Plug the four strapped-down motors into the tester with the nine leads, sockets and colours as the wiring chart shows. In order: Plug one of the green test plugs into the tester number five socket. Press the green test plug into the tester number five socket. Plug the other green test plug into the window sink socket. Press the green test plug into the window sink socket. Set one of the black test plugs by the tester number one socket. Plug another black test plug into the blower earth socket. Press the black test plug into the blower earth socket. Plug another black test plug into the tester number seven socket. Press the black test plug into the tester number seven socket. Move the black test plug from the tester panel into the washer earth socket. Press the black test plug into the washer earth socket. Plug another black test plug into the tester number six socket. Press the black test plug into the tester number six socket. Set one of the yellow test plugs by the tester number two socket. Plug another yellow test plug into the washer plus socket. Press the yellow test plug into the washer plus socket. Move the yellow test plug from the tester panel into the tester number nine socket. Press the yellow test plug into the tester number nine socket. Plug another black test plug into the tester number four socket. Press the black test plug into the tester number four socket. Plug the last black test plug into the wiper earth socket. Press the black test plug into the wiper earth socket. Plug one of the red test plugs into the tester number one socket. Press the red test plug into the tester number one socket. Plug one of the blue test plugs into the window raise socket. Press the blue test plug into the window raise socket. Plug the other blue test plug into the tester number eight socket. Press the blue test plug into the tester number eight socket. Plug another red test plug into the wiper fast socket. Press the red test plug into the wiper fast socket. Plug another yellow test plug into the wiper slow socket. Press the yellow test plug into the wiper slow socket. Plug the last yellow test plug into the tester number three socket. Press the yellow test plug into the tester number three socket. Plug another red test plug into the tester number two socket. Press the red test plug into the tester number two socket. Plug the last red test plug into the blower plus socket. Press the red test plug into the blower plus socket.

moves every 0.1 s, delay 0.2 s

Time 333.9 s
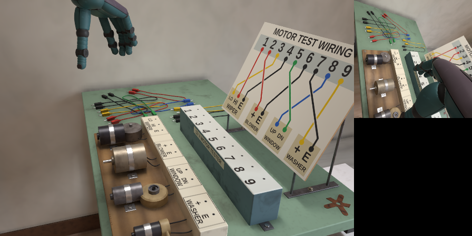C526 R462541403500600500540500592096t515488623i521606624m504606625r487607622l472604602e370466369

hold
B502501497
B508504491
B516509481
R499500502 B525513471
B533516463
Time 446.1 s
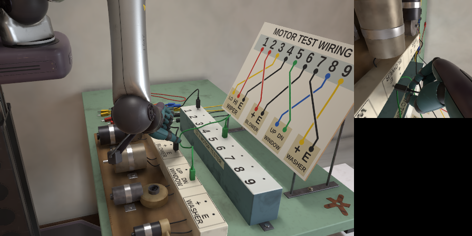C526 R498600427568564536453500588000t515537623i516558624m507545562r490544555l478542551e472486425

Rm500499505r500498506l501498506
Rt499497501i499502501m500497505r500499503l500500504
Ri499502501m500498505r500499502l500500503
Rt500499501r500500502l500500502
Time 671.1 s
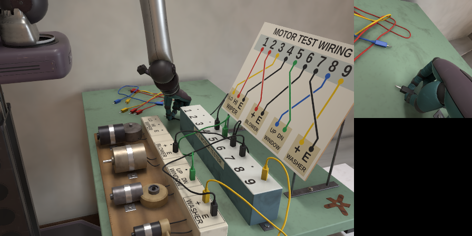C526 R495621505486599509556501583000t515535624i516555625m507545564r490541557l479541552e477484486

R503503502506481511500t503525490i503479490r499501499
R502503501506480512500i499478489r500502499
R502504502505480512500
R501504502504480513500t503526489
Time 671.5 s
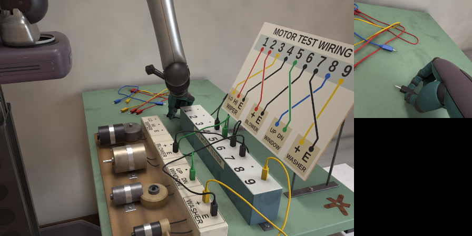C526 R496621507472595511538500592001t516535624i516556625m507545562r490542556l478542551e480489484

R501504502503480513500i504477489
R501504502503480513500t502527489
R501504502502480513500t501528488i504476488
R501504502501480513500
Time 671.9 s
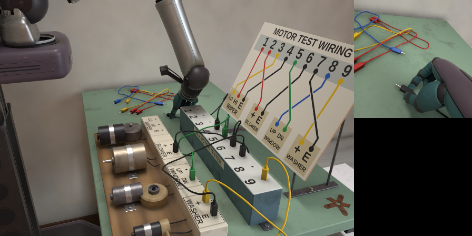C526 R497621508457590507516500599001t518535624i516555625m507545562r490543556l478542551e482497487

R500504502500480512500
R499504501499486509500t500529487i505476488
Rt500530487
Ri505475487
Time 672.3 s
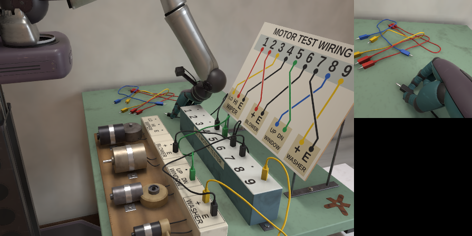C526 R497621508445583498495499600001t519534624i516555625m507545562r490543556l478542551e483507490

Rt499531486
hold
hold
R496488498500499498500t499530487i505476488
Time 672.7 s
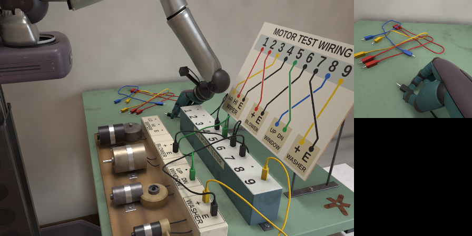C526 R497621508444582496493500600001t519534624i516555625m507545562r490543556l478542551e483508491

R494473498500498494500
R491461498501497487500
R489458496501497482500
R485460495502497478500t503527488i505476488e475434498
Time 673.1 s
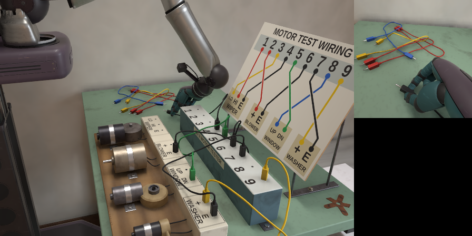C526 R496615508449586496491500600000t515535624i516556625m507545562r490543556l478542551e481499492

R482462494502497477500
R479464491502496477500t503526489i504477489
R478466487503496477500
R479470481503496477500
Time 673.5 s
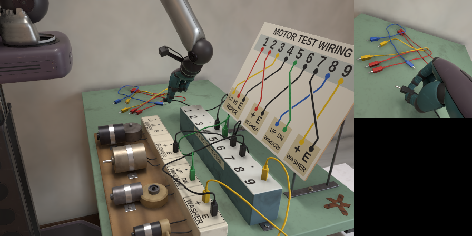C526 R491602507474596497488500599000t514535624i516556625m507545562r490543556l478542551e471476491

R481475474503496477500t504525490
R485480468503496477500t506522492i502480491
R488484465504496477500t507520493i501482492
R491488462504497477500t507518494i502485494
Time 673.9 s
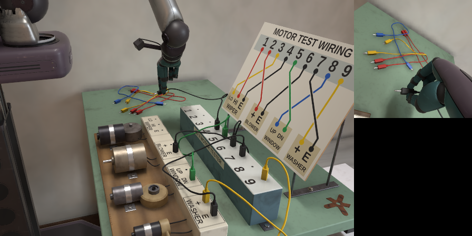C526 R486593499501600500483500599000t512536624i517556625m507545562r490543556l478542551e462461483

R492491461504497477500t505516495i502488496
R494494460504496477500t503512496i501492497
R495495460505496477500i501490496
R497496460505496476500t502510497
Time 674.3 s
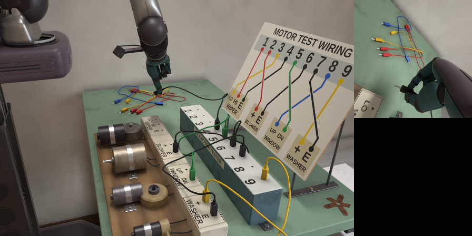C526 R485590486528596506480500598001t516536624i516557626m507545562r490543556l478542551e459455471

R498497460505496476500t501511497i502488496
R500499460505496476500t501514496i502486495
R501501460506497477500t501515495i502485495
R503504461506497477500
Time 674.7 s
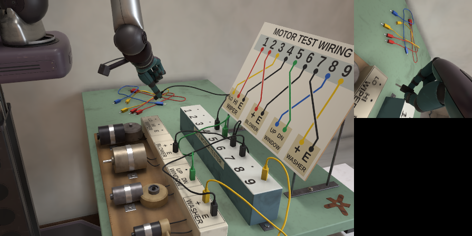C526 R485588473552584513475500597001t516536624i516557625m507545562r490543556l478542551e462457459

R504509462506497477500t502513495i503486495
R504518468506496477500
R503526474506496478500t501511496i502488495
R502529483505497483500i501489496
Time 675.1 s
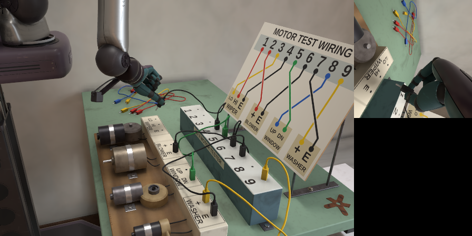C526 R488590461572566521471500596001t516536624i517557626m507545562r490543556l478542551e469468442

R500527490503499490500t501513496i501488495
R500518496501500495500t502515495i502486495
Ri502485495
Rt502516494i503485494
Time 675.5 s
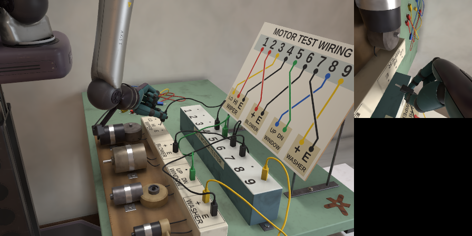C526 R489599456580553526469500595001t516535624i516557625m507545562r490543556l478542551e474483431

Rt502515495
hold
Rt502514495i501486494
hold
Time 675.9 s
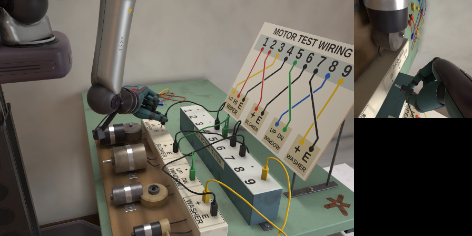C526 R489600456581553526469500595000t516536624i518557625m507545562r490543556l478542551e474484431

Rt502516495i501485494
R498499501t502517494i502484494
Ri503483494
hold
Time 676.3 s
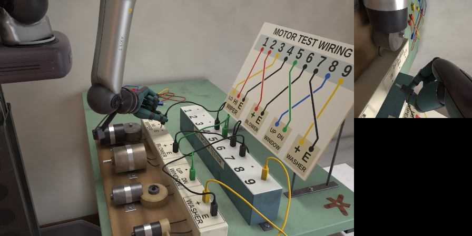C526 R489599456581553526469500595000t516536624i516557625m507545562r490543556l478542551e474484431

hold
Rt502515495i502484494
Rt502514495i501485494
Rt502513496i501486495
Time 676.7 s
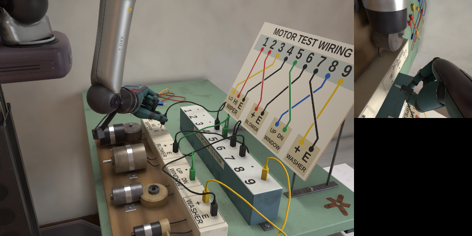C526 R489599457581553526469500595000t516536624i517557626m507545562r490543556l478542551e474484431

R501502502502500500500i501487495
R503505506504500501500t501512496i502488495
R504507508505500501500
R503507506i502489496
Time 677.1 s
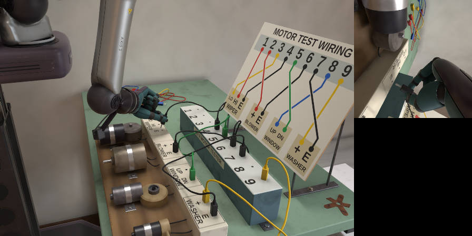C526 R489600457581553527469498595001t517535624i516557625m507545562r490543556l478542551e475485430

R501506503t501514495i502487495
R499506501t501515495i502485495
R499505500i503485494
Rt502515495i503484494
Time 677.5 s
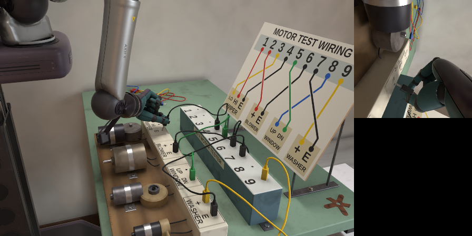C526 R490603459580553528469495595001t516536624i516557625m507545562r490543556l478542551e476488430

Rt503518493i503481492
Rt503520492i503479491
Rt504523490i505476489
Rt504526489i505473487
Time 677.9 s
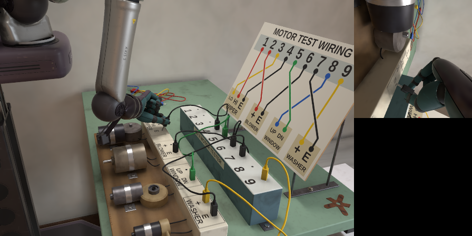C526 R490603459580552529469495595000t515536624i516557625m507545562r490543556l478542551e476489430

Rt504528488i503469484
Rt505530486i506469483
Rt506529486i506470484
R498500499t506527488i506472486
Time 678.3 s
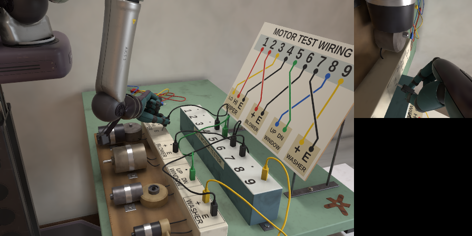C526 R490603459580552529469495595000t515537624i516557625m507545562r490543556l478542551e476489430

R498496499t505526488i505473487
R498493499t505525489i505474487
Rt504524489i505475488
Rt503516494i503482493
Rt502509497i501489496
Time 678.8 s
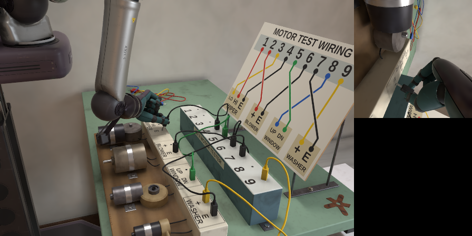C526 R490602459580553528469495595000t516537624i516557625m507545562r490543556l478542551e476487430

Ri502488496
hold
Rt501512496i502487495
Rt501514496i502486495
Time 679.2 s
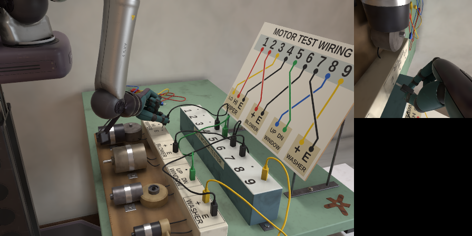C526 R490601459580553528469496595001t517535624i516557626m507545562r490543556l478542551e476487430

Ri502485494
R499499501497500499500t501515495
R499500502492500498500t502514495
R499501502491500497500i502486495
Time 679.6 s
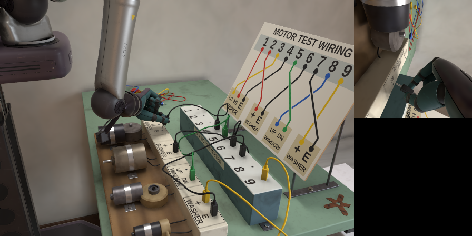C526 R490601459580553528469496595001t517535624i517557625m507545562r490543556l478542551e476487430

R499502502
R499503501497500499500
R499505500t501513496
R499505500
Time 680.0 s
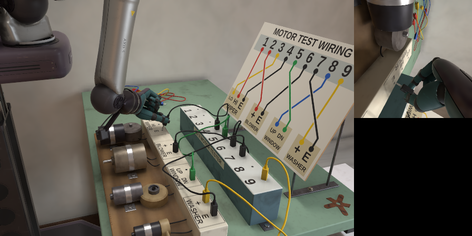C526 R490602459582553524469504595001t517536624i516557626m507545562r490543556l478542551e476485433

hold
hold
Rt502514495
Rt502512496i502488495
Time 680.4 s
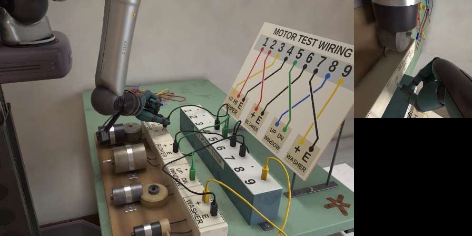C526 R490603459582553524469505595001t516535624i516557625m507545562r490543556l478542551e476487432

hold
Rt502514495i502486494
Rt503517494i503483493
Rt503516494i503484494
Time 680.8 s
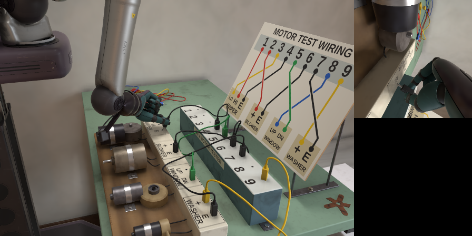C526 R490603459582553524469505595001t516535624i516557625m507545562r490543556l478542551e476487432

Rt503518493i503482493
Rt503517494i503483493
Rt503518493i503481492
Rt503518494
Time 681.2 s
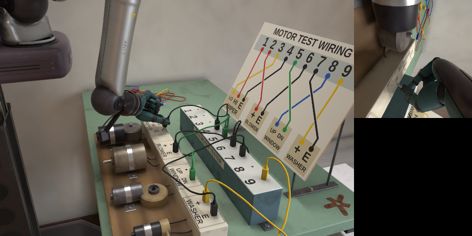C526 R490603459582553524469505595000t516536624i516557625m507545562r490543556l478542551e476487432

Rt503521492i503478491
Rt503516495i503483494
Rt503517494i503482493
Rt503518493i501478490
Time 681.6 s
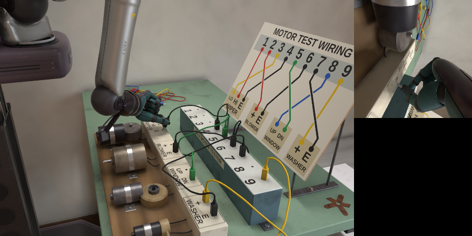C526 R490603459582553524469505595000t516536624i518557626m507545562r490543556l478542551e476487432

Rt503520492i503478490
Rt503516494i502482492
Rt503518493i501480491
Rt504521492i502477490
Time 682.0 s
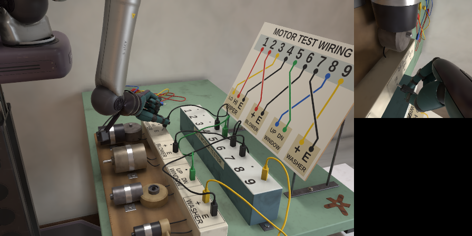C526 R490603460582553524469505595000t516536624i519557626m507545562r490543556l478542551e476487432

R496500498t504524490i501473487
R493500496t504527488i498469483
R492498497t506526488i503471485
R492498498t506519493i502480491l500500499
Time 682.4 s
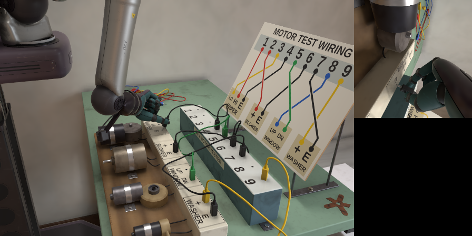C526 R490603459582553524469505595000t515537624i518557626m507545562r490543556l478542551e476487432

R492498498t506511497i502489496r500500499
R492499498t506510497i502490496
Ri502489496
Rt502510497i501490497
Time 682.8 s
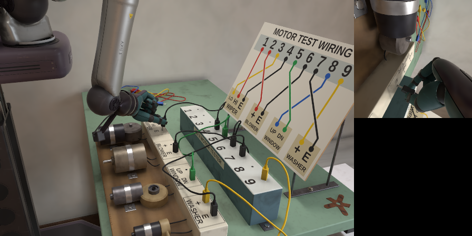C526 R487603458582553524469505595001t516535624i516557625m507545562r490543555l478542550e476487431

Rt502512496i502488496l500500501
Ri502487495r500500501
Ri502488495
hold
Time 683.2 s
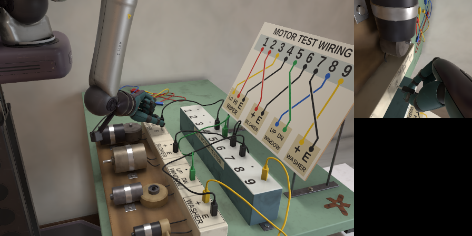C526 R487603458582553524469505595001t517535624i516557626m507545562r490543555l478542550e476487431

Rt502512496i502489496
R500499500
R500500500
R499502499
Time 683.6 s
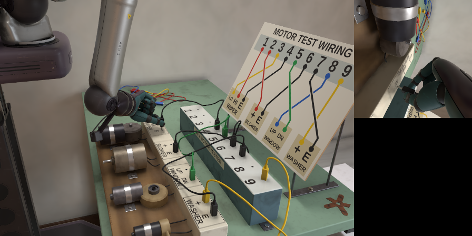C526 R487603458582553524469505595001t517535624i516557625m507545562r490543556l478542551e476487431

R499503499
R498503499i502488496
R499503500t502513496i502487495
R499503500
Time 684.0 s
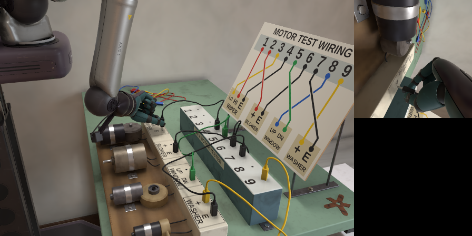C526 R487604458582553524469505595001t517535624i516557625m507545562r490543556l478542551e476488431

R499503500t503515495i503484494
R499504500t503518494i503482493
Rt504520492i504479491
Rt504523491i505477490
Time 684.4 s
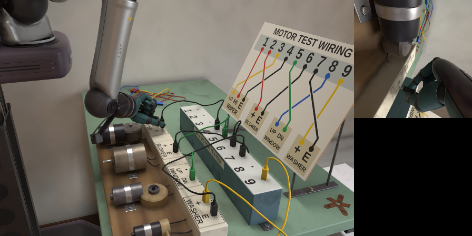C526 R487604458582553524469505595001t516536624i516557625m507545562r490543556l478542551e476489430

Rt504524490i505476489
hold
hold
Rt502516494i503484493
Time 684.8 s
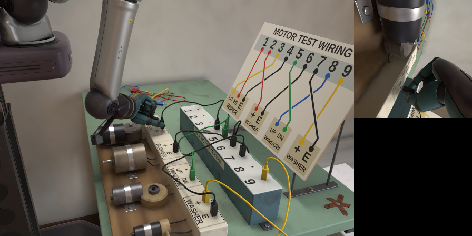C526 R487605458582553524469505595000t516536624i516557625m507545562r490543556l478542551e476489430

R499500500t501504499i501496499
R499499500t500498500i500501500
R499498500t500496500i499503500
R500493501
R501488501
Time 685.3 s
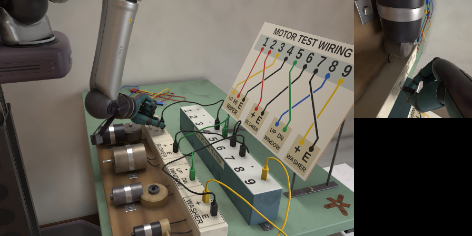C526 R487605458582553524469505595003t516534624i516559626m507545562r490543556l478542551e476489430

R501485501i500501500m500500502r500499501l500499501
R501486501i500501500r500500503l500500503
R501490501t499500500m500499507r500498506l500499504
Rm500497506r500499504l502497504
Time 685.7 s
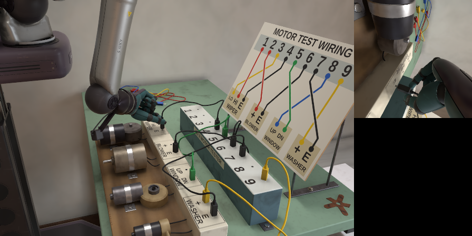C526 R487601458582553523469505595006t516532624i516561625m507545564r490542557l477541552e475484432

Rm499499507r500497504l501498505
Rm499501504r500498504
Rm499501504l500501503
Rm500500502r500500502l501500502
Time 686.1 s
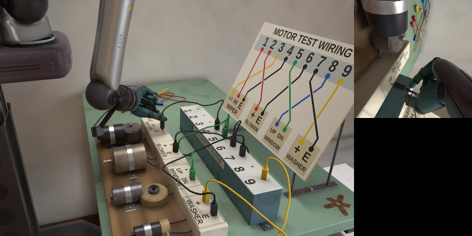C526 R488600458582553524469505595005t515532624i516562625m506543571r490540563l478539558e475483432

Rt500504500i500495500m500500502r500501502
Rm500500501
Rt500504500i501495500
Rt500504500i501495500
Rt500504500i501495500
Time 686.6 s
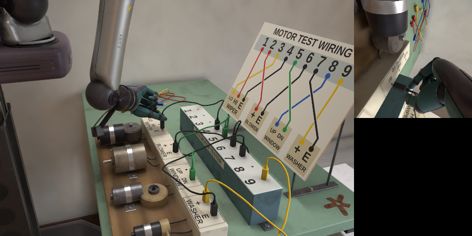C526 R488600458582553524469505595001t515535624i516557626m506544574r490540566l479539560e475483432

Rt500504500i501495500
Rt500502499i500496499
Rt501508498i501490497m500500498r500500498l500500498
Rt501512496i502486495m500500497r500500497l500500497
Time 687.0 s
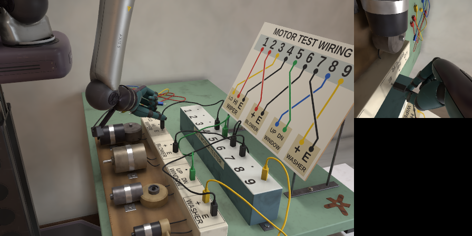C526 R488600458582553524469505595000t515537625i517555627m506544574r490540566l479539560e475483432

Rt501514496m500500497l501500497
Rt501515496i502488496m500500497r500500497l501500497
R499501499t501517495i502487495m500500497r500500497
R499502499t502515496i502489496m500500497l500500498
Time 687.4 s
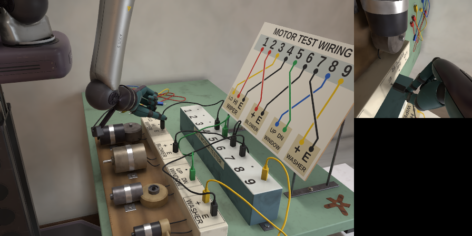C526 R488600458582553524469505595000t515536625i517551625m506544571r490540563l479539557e475483432

R499505499t502513496i502489496m500500497r500500497l500500498
R498507499t502514496i502486495m500500497l500500498
R498509499t503516495i503484494m500500497r500500497l500501498
R499510499t503518494i503482493m500500497l500501498
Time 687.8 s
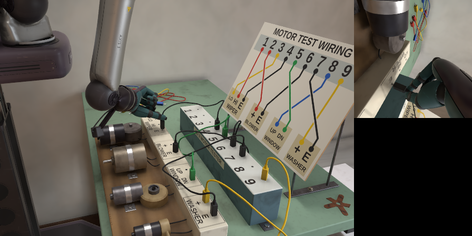C526 R488600458582553524469505595000t513538625i516553626m506544567r491540560l479539554e475484432

R499510499t505519493i504480492r499501498
R500511498t504520493i502479491m500501498l500501499
R500511497l500501499
R500510498t506520493r500501499
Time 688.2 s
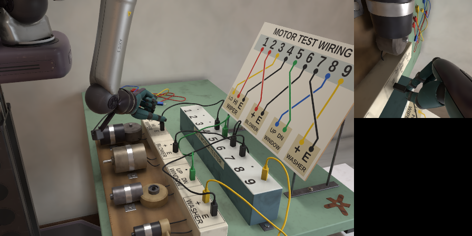C526 R487602458582552524469504595000t511539625i518553626m506544564r490540558l479540552e476486431

Rl500501499
hold
Rr500502499
hold
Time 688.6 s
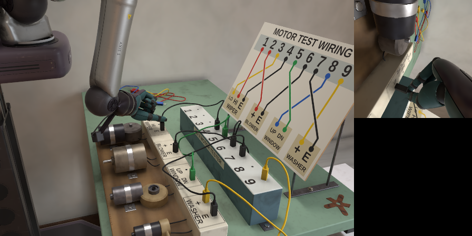C526 R487602458582551525469504595000t509539624i516553626m506545563r490542556l478542551e476487431

hold
R500505499t507517494i503481493r500500501l500500501
R499501500t506507497i501493497m500499505r500498503l500500503
R499500500t506495500i499507500m500498508r500497506l501498506
R499499500t504491500i497511499m500500507r500498508l501498507
Rt504491500i498512499m500500504
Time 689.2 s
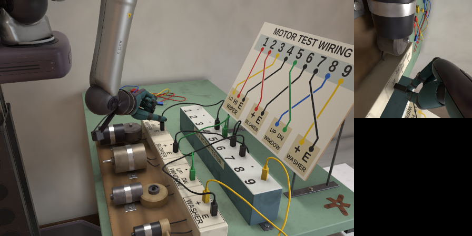C526 R487602458582552524469504595000t511538624i516554626m506544567r490541559l478541554e476486431

Rt502493500m500500502r500500504l500499503
R498499500t500498500i499503500m500500502
R496498499i500500501m500500502
R484489496m500500502
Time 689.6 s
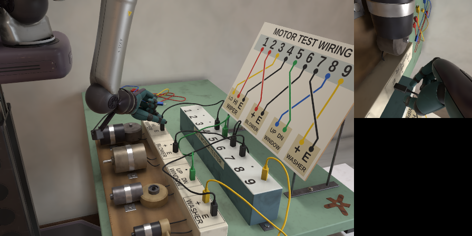C526 R487602458582553524469505595010t515529624i515565625m506544572r490540565l479539559e475485432

R473477492500499501500
R470463493498497507500
R475452498496495513500
R484446507494493518500
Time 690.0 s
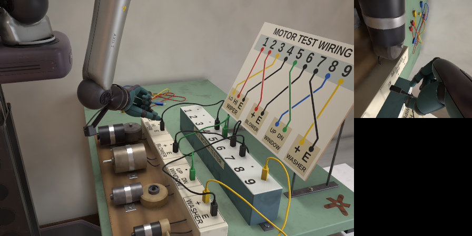C526 R481596456580555524468505595009t515530624i515565626m506544574r490540566l478539559e472479432

R491444514492492521500
R495446522491492522500
R496450529491492522500
R496458538491492521500
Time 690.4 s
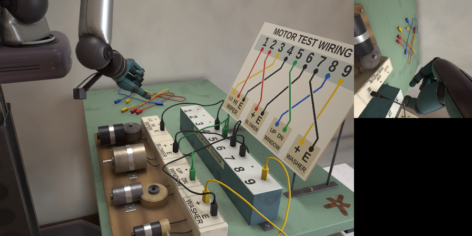C526 R476578460563573525459504591009t515530624i515565626m506544574r490540566l478539559e457454452

R496467545490492521500
R496476551490492521500
R495484554489492520500
R495490556489492520500
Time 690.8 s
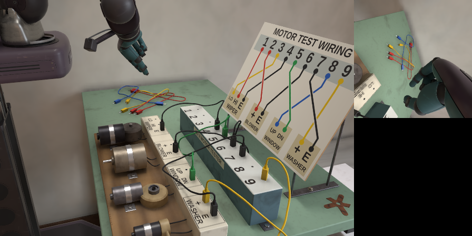C526 R474566474541589521449503586009t515530624i515565626m506544574r490540566l478539559e437441468

R495495557488492520500
R494501557488493520500
R494508557487493519500
R494516555487493518500
